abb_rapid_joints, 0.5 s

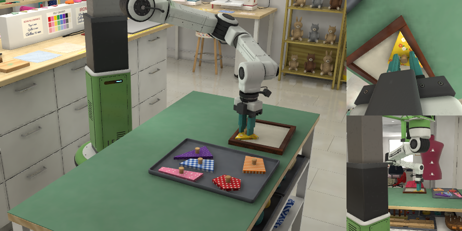R joints -88 75 106 92 -74 -75 64, 688 283 34, 0 0 -100, -95 -30 0, 26. Torso joints 496. Base. Camera 1916 -603 711, -83 40 -38, 43 90 1
MoveAbsJ [-87.6,75.5,106.0,91.7,-74.2,-75.1,64.5], vmax, fine, tool0;
g_MoveTo 26.2;
Set_torso [495.8];
Set_base [0.0,0.0,0.0];

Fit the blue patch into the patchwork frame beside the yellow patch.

MoveAbsJ [-87.3,77.2,104.1,94.1,-75.7,-77.4,62.7], vmax, fine, tool0;
g_MoveTo 36.2;
Set_base [0.1,-0.2,0.0];
